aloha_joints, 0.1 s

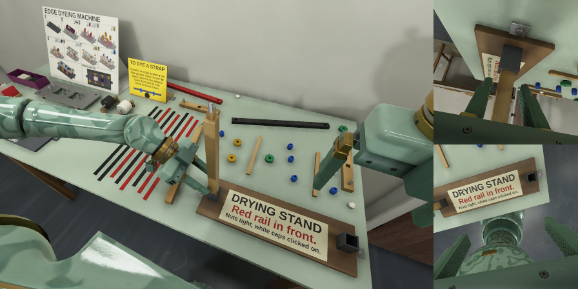R joints 121 34 -87 128 -101 111 -122, 332 -105 1092, 0 0 -100, 0 -100 0, 110. L joints 72 72 -94 124 -77 37 108, 364 153 883, 5 -79 -61, 100 6 0, 40. Torso joints 298. Base. Head 24 50. Camera 153 31 1328, 58 26 -77, 41 -91 0
[1.257, 1.248, -1.648, 2.168, -1.336, 0.637, 1.893, 0.36, 2.118, 0.599, -1.511, 2.233, -1.769, 1.940, -2.125, 1.00, 0.298, 0.000, 0.000, 0.000, 0.425, 0.877]

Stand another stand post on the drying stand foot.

[1.299, 1.324, -1.600, 2.140, -1.258, 0.795, 1.795, 0.36, 2.117, 0.600, -1.512, 2.232, -1.770, 1.939, -2.127, 1.00, 0.298, 0.000, 0.000, 0.000, 0.425, 0.877]
